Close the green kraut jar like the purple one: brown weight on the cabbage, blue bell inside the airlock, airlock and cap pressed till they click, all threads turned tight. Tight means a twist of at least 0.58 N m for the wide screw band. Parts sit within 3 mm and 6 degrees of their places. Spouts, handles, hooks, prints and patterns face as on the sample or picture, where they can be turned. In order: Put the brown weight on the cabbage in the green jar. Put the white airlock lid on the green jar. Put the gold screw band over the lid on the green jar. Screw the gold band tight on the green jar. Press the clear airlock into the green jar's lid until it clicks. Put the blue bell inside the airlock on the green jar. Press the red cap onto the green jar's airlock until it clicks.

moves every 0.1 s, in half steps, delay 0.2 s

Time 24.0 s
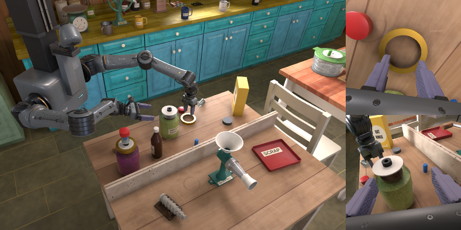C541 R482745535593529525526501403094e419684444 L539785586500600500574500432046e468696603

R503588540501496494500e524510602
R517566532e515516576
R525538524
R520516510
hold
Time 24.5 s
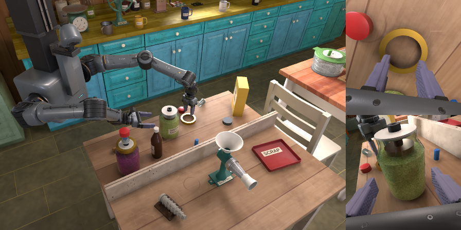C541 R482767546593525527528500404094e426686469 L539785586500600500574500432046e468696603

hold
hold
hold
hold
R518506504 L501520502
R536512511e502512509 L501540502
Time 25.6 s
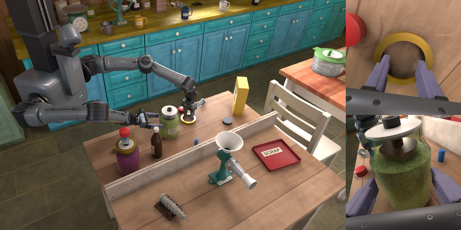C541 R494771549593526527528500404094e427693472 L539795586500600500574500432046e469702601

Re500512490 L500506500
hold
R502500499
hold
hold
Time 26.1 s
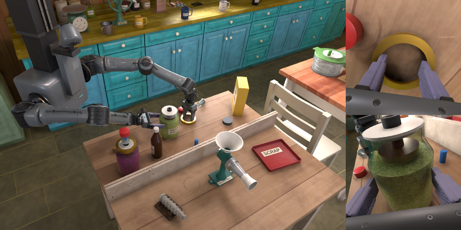C541 R496772550593526527528500404094e427696470 L539798587500600500574500432057e469704600

hold
R502500499500500500500
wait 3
L497474500500498500500
L493442498500496500500
L482416496500488500500
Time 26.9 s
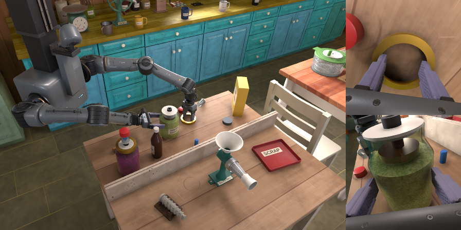C541 R496772550593526527528500404094e427696470 L538797587500600500574500432057e469704600

L468404494500480500500
R500500500 L460398493500476500500e482432553
L457396490501474502500e475424544
L454396489500474503500e474422532
L453398490500472503500e470424527
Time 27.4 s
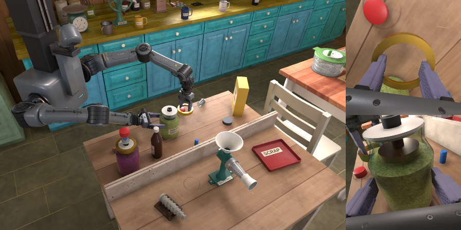C541 R496772550593526527528500404094e427696470 L531772585501600500583500445057e466689612

L454400489500470500500e467422520
L454400489500470500500e464420512
L453400488500468503500e462424506
L455400486500466503500e462428499
L456406485501464502500e460430493
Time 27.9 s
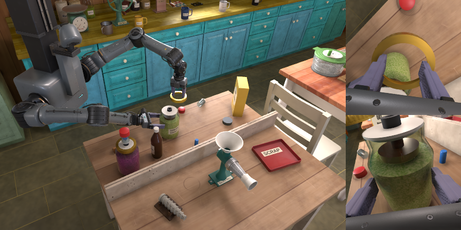C541 R496772550593526527528500404094e427696470 L519744582501600500595499470057e457667620

L457412482501462502500e459436488
L463424480500462500500e461442484
L467434482500462500500e462450483
L471444482498462501500e470460483
L474452482498462501500e474464482
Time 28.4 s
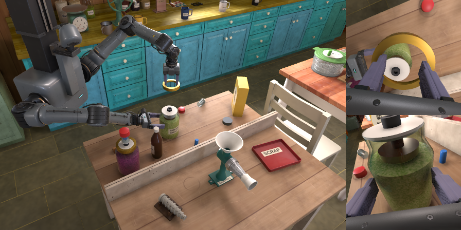C541 R496772550593526527528500404094e427696470 L507721577501600500600499505057e446649618

L478464481501462502500e482476486
L482472479501462502500e486480485
L484482479500462500500e486482485
L487488480500462500500e493490490
L490498480500462500500e502502493
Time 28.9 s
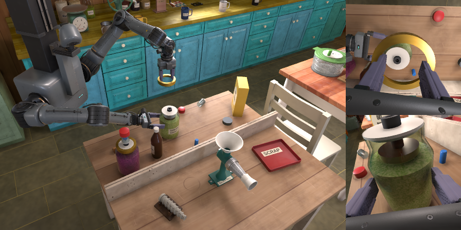C541 R496772550593526527528500404094e427696470 L501710572500600500591500541057e439640614

L494504479500462500500e502500493
L497514480500462500500e502498489
L500520477500462500500e508504491
L503528478500462500500e518516497
L505532476500460500500e523520498
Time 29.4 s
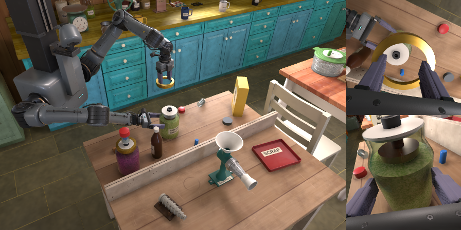C541 R496772550593526527528500404094e427696470 L499711566500600500571500571057e438639612

L508542477500460500500e525524496
L510548477500462500500
L512554476498462501500
L515560476499462498500
L516564478500464500500
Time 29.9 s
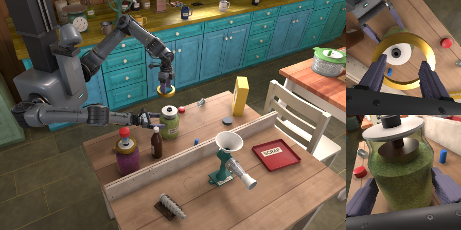C541 R496772550593526527528500404094e427696470 L501722560500600501540499592057e445645610

L516564478500468500500
L517558480499472498500
L514548485499478498500
L508526491500488500500
hold
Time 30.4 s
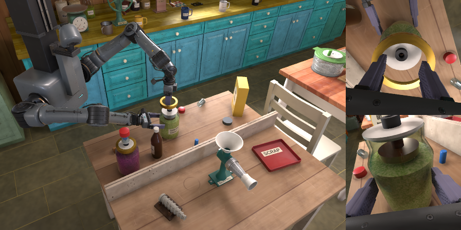C541 R496772550593526527528500404094e427696470 L506739554500600500510500600057e454655607

L500500500
hold
hold
L500516500
L501534502
L500544503
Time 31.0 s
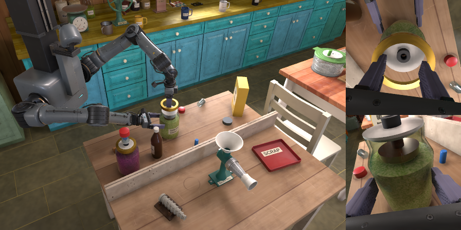C541 R496772550593526527528500404094e427696470 L506741553500600500507500600057e455657606

L500544500
L500534500499504498500
L500522500500506500500
L500510500
hold
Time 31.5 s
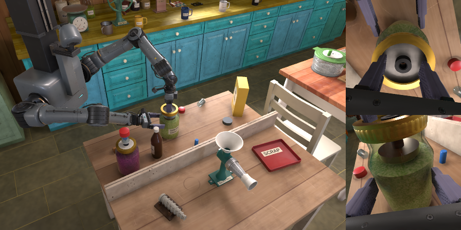C541 R496772550593526527528500404094e427696470 L506751553500600500508500600057e458662607

hold
R504500502 L498504501500542500500
R508500501e500510490 L500504500500586500500
L498504501500600500500e500500497
L497504500500602500500
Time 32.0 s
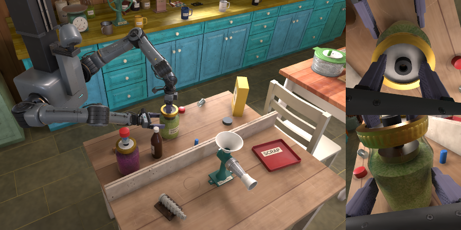C541 R496772550593526527528500404094e427696470 L506752553500600499522500598057e458662607

R504498499 L496504501500602500500e503506500
L497502500500602500500
L497502500500602500500e501502502
L497502500500602500500
L497502500500602500500e502504503
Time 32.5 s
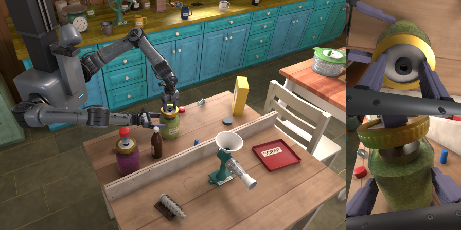C541 R496772550593526528529500404094e427698469 L507752553500600500592500539058e458662606

L496502501500602500500
L496502501500602500500e501504504
L496502501500596500500
L496502501500560500500
L496502501500522500500
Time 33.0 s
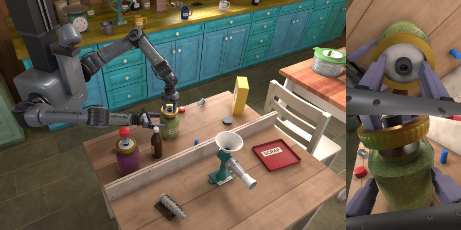C541 R496772550593526528529500404094e427698469 L507753553500600500585500447058e458662606

hold
L496502501500500500492
hold
hold
hold
hold
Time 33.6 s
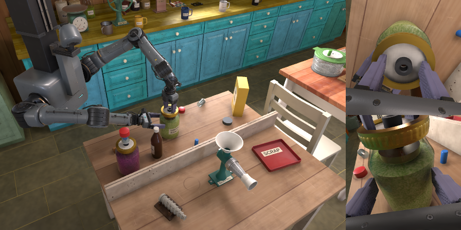C541 R496772550592526528529500404094e427698469 L507753553500600500568500427058e458662606

hold
L500498500
L500494500500494500500
L500488500500488500500
L499484498500488500500
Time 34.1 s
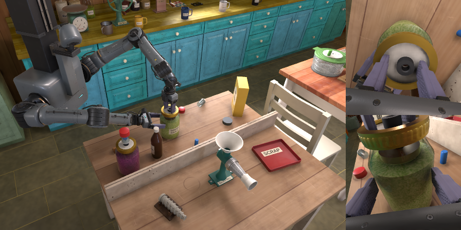C541 R497772550593526528529500404094e427698469 L506753553500600500569500427049e458662606

L500486500500484500534
L500494500500460500500
L500498500500434500500
L500500500500414500500
L500500500500400500500e506516505
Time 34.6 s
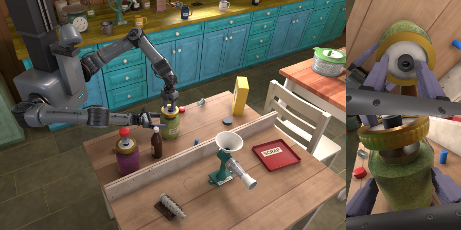C541 R497772550593526527528500404094e427698469 L506750553500600500585500447056e458662607

L500500500500396500500
L501500502500396500500e502500499
L502502499498406501500
L502500499498424501500
L500506500500456500500
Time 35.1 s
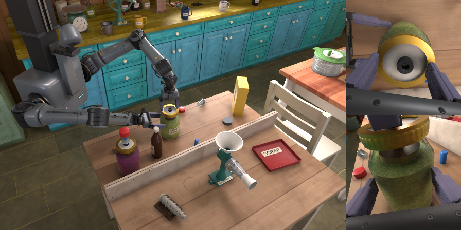C541 R497772550593526527528500404094e427698469 L506750553500600500593500538083e459665609

L498510501
R503498500 L494516502
R506498501e500510493 L491518502e500502503
R508498501e500512493 L486528501501512502500
R511496502502500499500e500514493 L481536502501528502500
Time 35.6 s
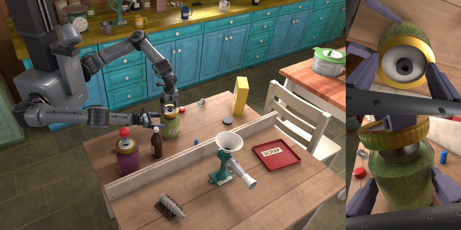C541 R497772550593526527528500404094e427698469 L506751553501600500579500562083e460668610

L481540502501560502500
L484540502501590502500
L484540502501604502500
L484540499501606502500
L483540498501606502500
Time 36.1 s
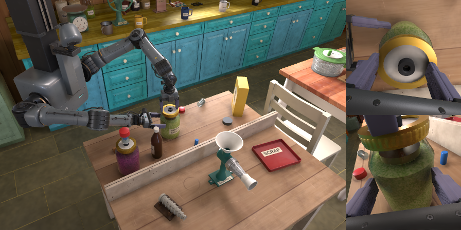C541 R497772550593526527528500404094e427700468 L506751554501600499599500516082e459665610

L484540499501606502500
L483540498500608500500
L482538496498608501500e505516506
L481540494500606503500e506518505
L478540494500608503500e508520507
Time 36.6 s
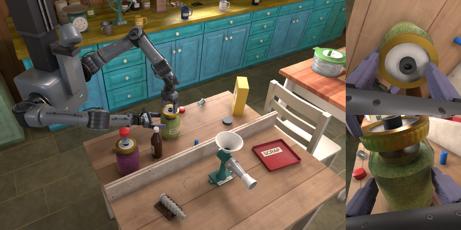C541 R497772550593525527528500404094e427700467 L507752554501600501569500428082e458662608

L477538492498608504500e508516504
L481540494499608506500e508518504
R504500505500498500500 L480538493499608506500e508516501
L476538491499608506500e506512498
L474538492502608506500e508514497
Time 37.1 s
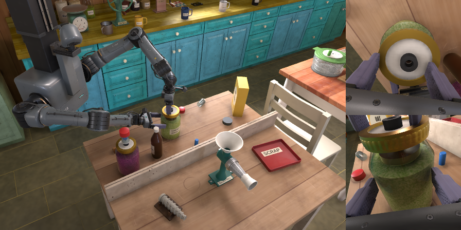C541 R498771549593525526527500404094e427701467 L507752554503600500480501402080e458663609

L471538492503610508500e508514494
L470540493503610508500e509516498
L468540494503610508500e508512497
L468540497503608508500e509516498
L469540498503604508500e507514500
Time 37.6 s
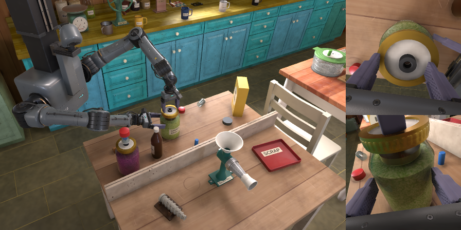C541 R497771549593525526527500404094e427700467 L508752554503600499408503462079e458663609

L470540500502582506500
L471540502502556506500
L471540504502536506500e509522506
L472540503502522506500e511528512
hold
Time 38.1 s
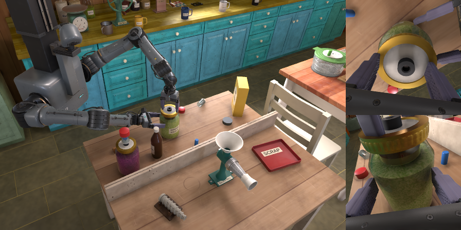C541 R496771551593525528529500404094e427700468 L507752553502600500405502532079e458662608

hold
hold
R519498496 L471540504499514506500
R520498497 L470540503499528506500
L470540503502538506500
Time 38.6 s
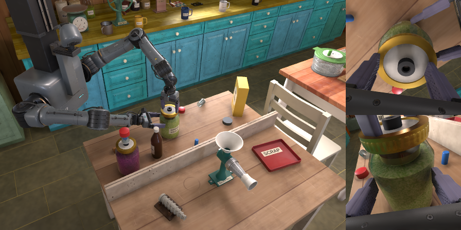C541 R496771551592525529530500404094e427699468 L507752553502600500408502539079e459663608

L471540504502544506500
L471540504499538506500
L472540506500524507500
L473540508502512506500
hold
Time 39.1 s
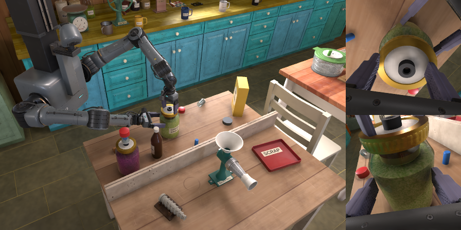C541 R496771551592526530530500405094e427699468 L507752552502600500425502566080e458662608

L473538508499502506500
hold
R519498488 L474536509499500506500
R513500488 L480526507499494506500
R506502488 L486512508499488506500
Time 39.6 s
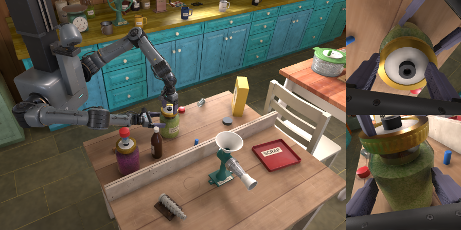C541 R496771552592526530531501405094e427699468 L507752552502600500427502568080e458662607

R504502489 L495502504500488503500
L504492502500484500500
L506490501500462500500
L504494499500440500500
L501502502500432500500
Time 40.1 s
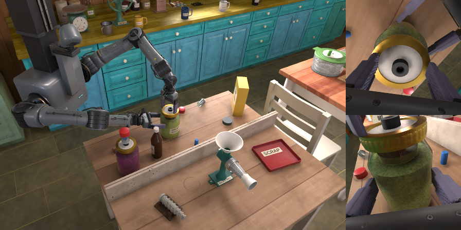C541 R497772550593525528529500404094e427700468 L506751553500600500418500557083e458662607

L500502500500430500500
L500500500500428500500
L502502499500434500500
R500502500 L500506500500460500500
L497510500500486500500
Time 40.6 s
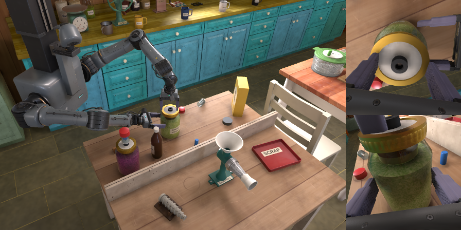C541 R497771550593525527528500404094e427700467 L506751553500600500400500495083e460665608

R503500500 L493516500
R507500500 L490520500500502500500e499502506
R510498500 L487528500500512500500
R512498499 L483536500501526502500
R512498499 L482538503501548502500
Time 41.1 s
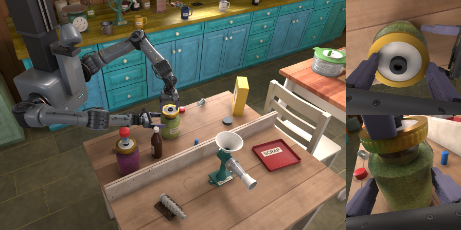C541 R497771550593525528529500404094e427700468 L506752553501600500401500485083e460667609

L481538502501566502500
R509498498 L484538505503564500500
L484538505503552500500
L480534503502538506500
R500500503500498500500 L478532501503524510500
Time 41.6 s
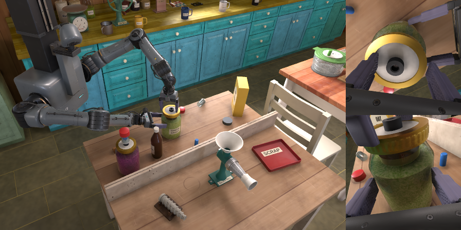C541 R499771550593525527527500404094e427701468 L506753553504600499404504528084e459665610

L478530501502514513500
L478530501504510515500
hold
hold
R488504501 L484530505504504515500
R476506501500496503500 L488530507504502515500
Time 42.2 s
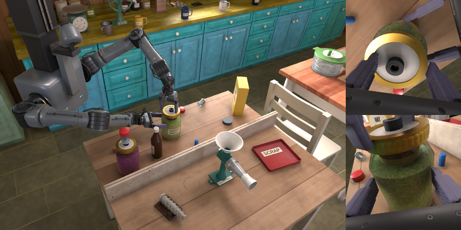C541 R499771550593525526526500404094e427701467 L506753553506600498408506539084e458665612

R468506497 L490526507505500514500
R467504492 L492518506
R459502488 L494508505
R453500488 L495500504
R468500494 L497500502
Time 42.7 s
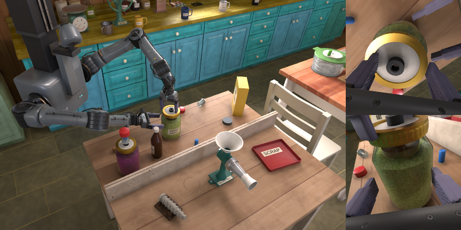C541 R494772549593526527528500404094e427699466 L506753553504600498408505539083e458665611

hold
hold
hold
R499502498
hold
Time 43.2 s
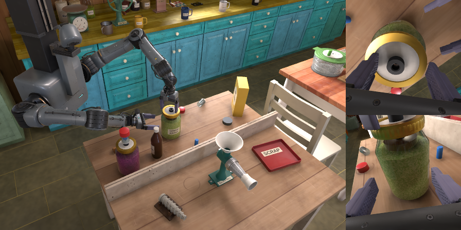C541 R487772547593526527528500404094e427697465 L506752553501600499408501539083e459664609

R507500500 L497498502501498502500
R524500499 L497490502501494502500
R537500502 L507488500500486500500
R543500508 L522494493500476500500
R538500511 L521504492500476500500
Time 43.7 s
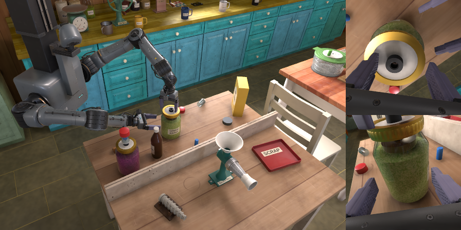C541 R491772547593526527528500404094e427698465 L506751554500600500407500536083e459664609

R529500508 L509510496500482500500
R519502506 L500514500500490500500
R514502505 L497518502
R511500502 L494522502
R510498500 L487532502
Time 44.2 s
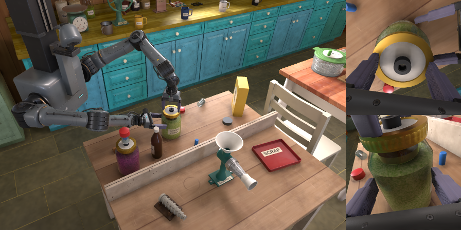C541 R499772549593526527528500404094e427700467 L509752553500600500402500520083e460666606

R510498500 L483536500500502500500
R513496500500502497500 L480538500501508502500e501508504
R514496499e502512499 L480538500500514500500
L481538502500518500500
L484538502500518500500
